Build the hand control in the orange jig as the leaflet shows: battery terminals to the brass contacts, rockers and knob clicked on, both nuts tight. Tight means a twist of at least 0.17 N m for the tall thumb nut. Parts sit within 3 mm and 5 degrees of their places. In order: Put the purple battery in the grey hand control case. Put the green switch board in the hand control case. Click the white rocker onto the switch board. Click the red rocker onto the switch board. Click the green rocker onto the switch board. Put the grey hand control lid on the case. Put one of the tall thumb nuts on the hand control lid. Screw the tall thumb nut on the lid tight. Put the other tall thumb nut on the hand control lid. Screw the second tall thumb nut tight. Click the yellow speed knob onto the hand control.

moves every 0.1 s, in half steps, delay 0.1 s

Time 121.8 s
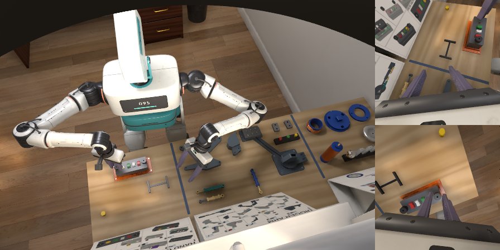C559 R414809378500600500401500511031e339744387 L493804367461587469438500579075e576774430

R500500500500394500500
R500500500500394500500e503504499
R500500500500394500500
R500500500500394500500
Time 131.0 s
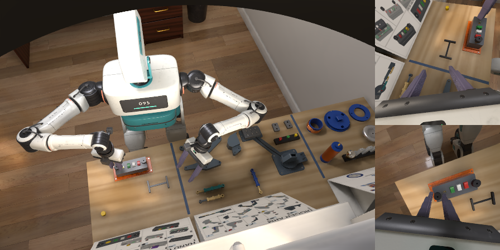C559 R414809378500600500600500496031e340752385 L493804367461587469438500579075e576774430

R500500500500394500500
R500500500500394500500e503502499
R500500500500394500500
R500500500500394500500
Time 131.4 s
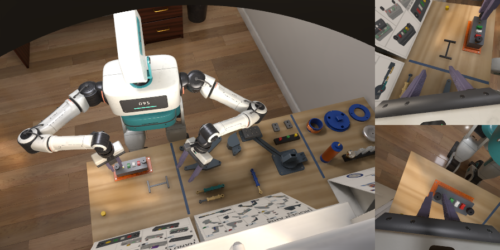C559 R414809378500600500572500569031e340753385 L493804367461587469438500579075e576774430

R500500500500402500500
R500500500500438500500
hold
hold
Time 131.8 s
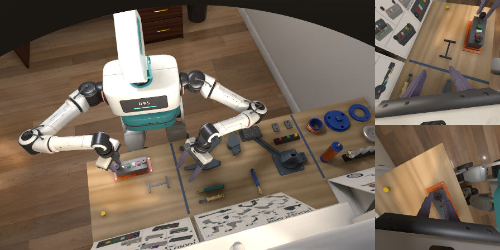C559 R414809378500600501532499595031e340755385 L493804367461587469438500579075e576774430

hold
R500500500498514499485
R500500500498534499500
R500500500500564500500e502490501
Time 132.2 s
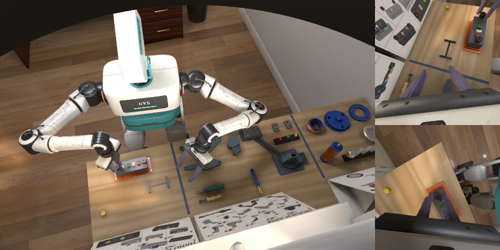C559 R414809378500600500543500590031e340755385 L493804367461587469438500579075e576774430

R500500500502592501500
R500500500500604500500
R500500500500606500500
R500500500500606500500e502488501
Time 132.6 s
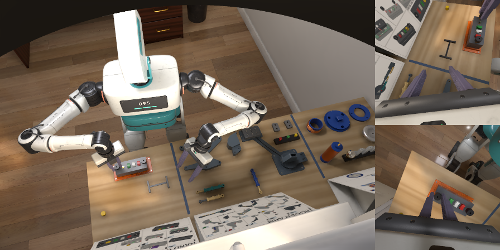C559 R414809378500600500593500537024e340753385 L493804367461587469438500579075e576774429

R500500500500606500500
R498500499500606500500
R498500499500606500500
R498500499500606500500e497490503
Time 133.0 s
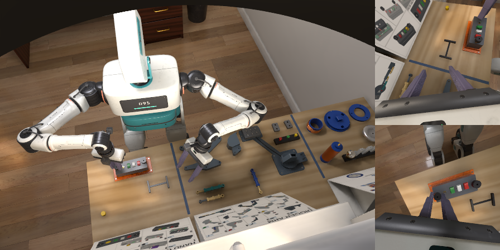C559 R414809378500600500591500459024e340751385 L493804367461587469438500579075e576774430

R498500499500606500500
R498500499500606500500
R498500499500606500500
R498500499500606500500e499486504
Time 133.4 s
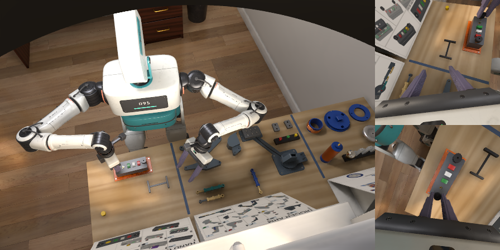C559 R414809378500600500535500406024e340750386 L493804367461587469438500579075e576774430

R498500499500606500500
R498500499500608500500
R498500499500608500500
R500500500499606502500
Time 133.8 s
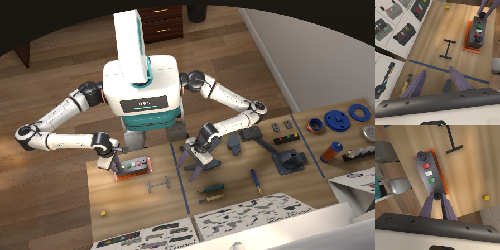C559 R414809378500600500456501410024e339748386 L493804367461587469438500579075e576774429

R500500500499606502500
R498500499500606500500e499486504
R498500499498606499500
R500500500498606499500
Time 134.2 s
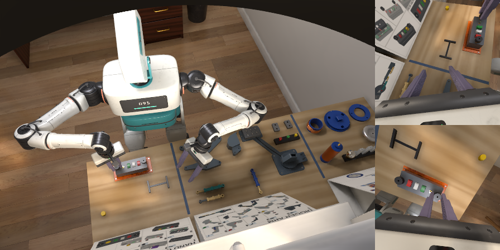C559 R414809378500600500405500469024e339746387 L493804367461587469438500579075e576774430

R500500500500606500500
R500500500500606500500
R500500500500606500500e501486503
R500500500500606500500
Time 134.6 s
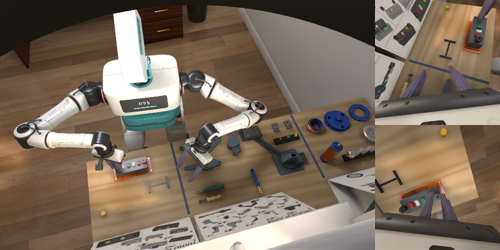C559 R414809378500600500412500547024e339744387 L493804367461587469438500579075e576774430

R500500500500606500500
R500500500500606500500
R500500500500598500500
R500500500500562500500e499490502
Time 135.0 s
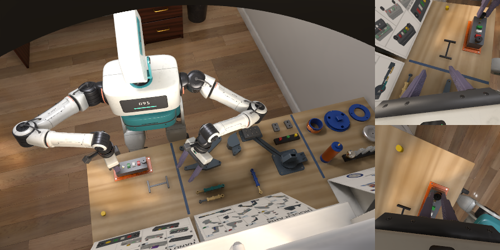C559 R414809378500600500470500595024e339742387 L493804367461587469438500579075e576774430

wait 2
R500500500500500500500
hold
R500500500500500500510
R500500500500500500507
hold
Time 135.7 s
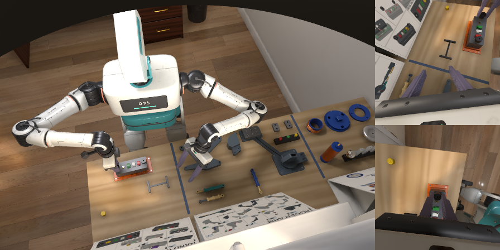C559 R414809378500600500479500598024e339741387 L493804367461587469438500579075e576773430

hold
hold
hold
R500500500500498500500
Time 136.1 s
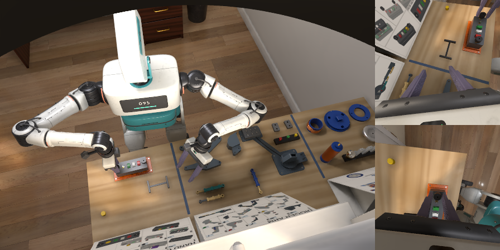C559 R414809378500600500479500598031e339741387 L493804367461587469438500579075e576773430

R500500500500486500500
R500500500500468500500
R500500500500436500500
R500500500500408500500
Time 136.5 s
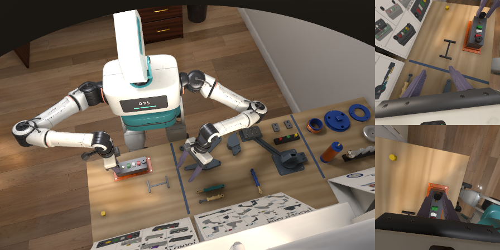C559 R414809378500600500462500593031e339742387 L493804367461587469438500579075e576773430

R500500500500396500500
R500500500500394500500e500504500
R500500500500394500500
R500498500500394500500
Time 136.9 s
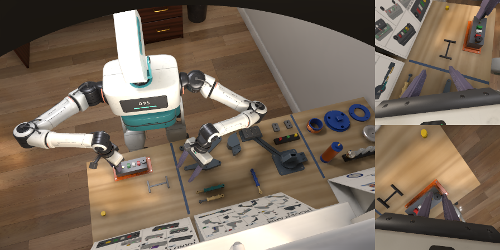C559 R414810378500600500408500539031e339744387 L493804367461587469438500579075e576774430

R500500500500394500500
R500500500500394500500
R500500500500394500500e498506499
R500500500500394500500
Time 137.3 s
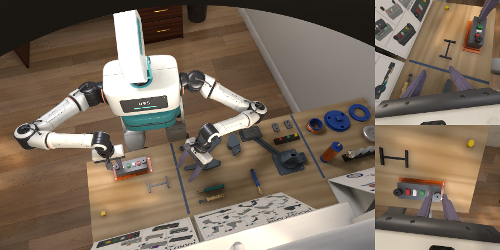C559 R414809378500600500408500461031e339746386 L493804367461587469438500579075e576774430

R500502500500394500500
R500502500500394500500
R500500500500394500500e500502500
R500500500500394500500
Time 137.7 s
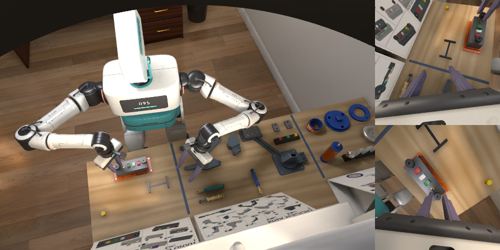C559 R414810378500600500464500407031e339748386 L493804367461587469438500579075e576774430

R500498500500394500500
R500500500500394500500
R500500500500394500500
R498500499502394501500e503502499
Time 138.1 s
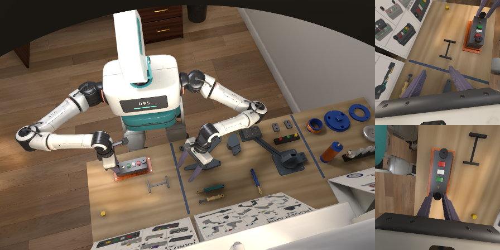C559 R414809378500600500542500409031e339750386 L493804367461587469438500579075e576774430

R500500500500394500500
R500500500500394500500
R500500500500394500500
R501500498500394500500
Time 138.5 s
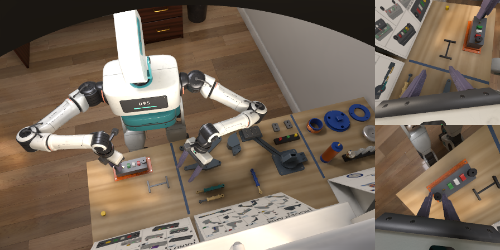C559 R414809378500600500595500468031e339752386 L493804367461587469438500579075e576774430

R500500500499394502500e503500497
R500500500499394502500
R500500500500394500500
R500500500500394500500
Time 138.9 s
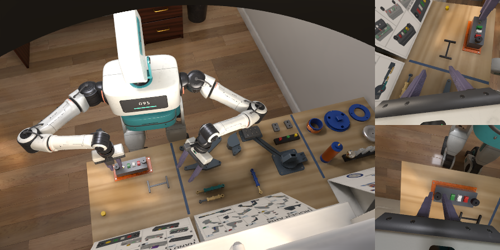C559 R414809378500600500589500546031e340753385 L493804367461587469438500579075e576774430

R500500500500394500500
R500500500500402500500e500502500
R500500500500438500500
hold
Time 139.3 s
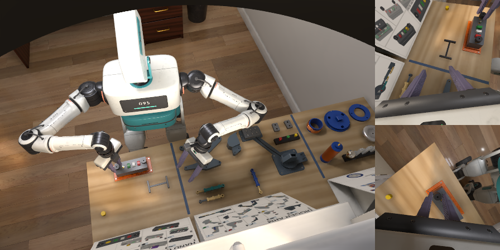C559 R414809378500600500535500594031e340754385 L493804367461587469438500579075e576773430

hold
hold
R500500500500514500485
R500500500500534500500
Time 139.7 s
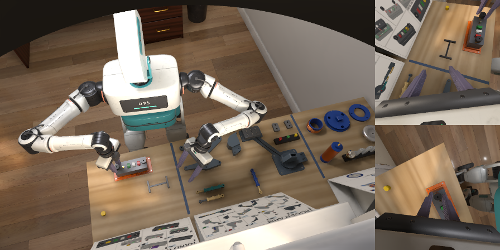C559 R414809378500600500533500594031e340754385 L493804367461587469438500579075e576774430

R500500500500564500500
R500502500500592500500
R500502500500604500500
R500500500500606500500e499486502
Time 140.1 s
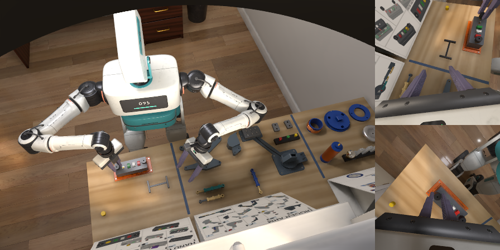C559 R414809378500600500577500564024e340754385 L493804367461587469438500579075e576773430

R500500500500606500500
R500502500500606500500
R498502499500606500500
R498500499500606500500
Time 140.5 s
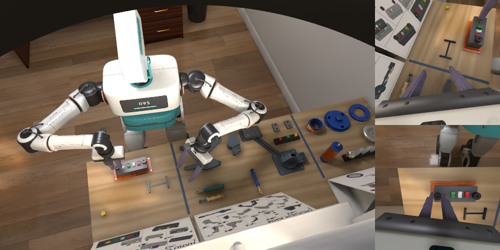C559 R414809378500600500599500489024e340752385 L493804367461587469438500579075e576774430

R498500499500606500500e497490503
R500502500500606500500
R500502500500606500500
R498500499500606500500
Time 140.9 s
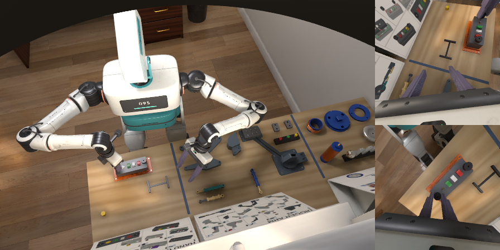C559 R414809378500600500561500421024e340750386 L493804367461587469438500579075e576774430

R498500499500608500500e499486504
R498502499500608500500
R498500499500606500500
R498500499500606500500
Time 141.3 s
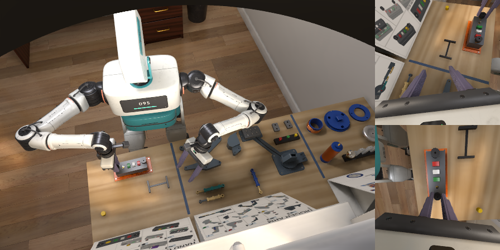C559 R414809378500600500485500401024e339748386 L493804367461587469438500579075e576774430

R500502500500606500500
R500502500499606502500
R498500499500606500500e499486504
R498500499500606500500
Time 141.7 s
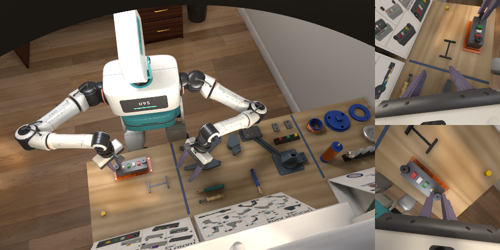C559 R414809378500600500419500442024e339746387 L493804367461587469438500579075e576774429

R500502500500606500500
R500502500499606502500
R500500500500606500500
R500500500500606500500e501486503
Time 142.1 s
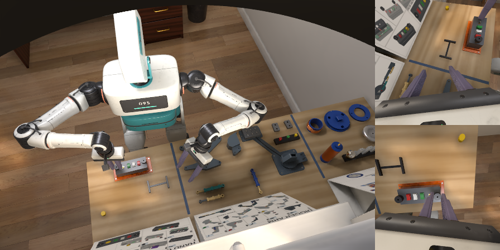C559 R414809378500600500402500518024e339745387 L493804367461587469438500579075e576774430

R500500500500606500500
R500500500500606500500
R500500500500606500500
R500500500500600500500
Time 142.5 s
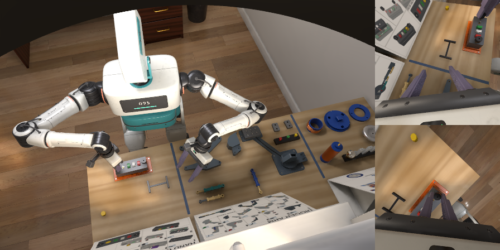C559 R414809378500600500444500583024e339743387 L493804367461587469438500579075e576774430

R500500500500562500500
R500500500500522500500
hold
hold
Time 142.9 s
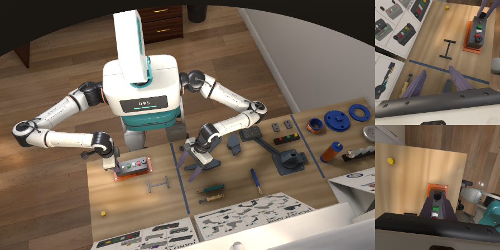C559 R414809378500600500479500598024e339742387 L493804367461587469438500579075e576774430

R500500500500500500510
R500500500500500500507
hold
hold
R500500500500496500500e499492502
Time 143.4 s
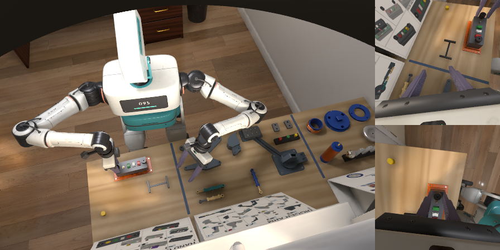C559 R414809378500600500479500598032e339742387 L493804367461587469438500579075e576774430

R500500500500484500500
R500500500500468500500
R500502500500438500500
R500500500500408500500
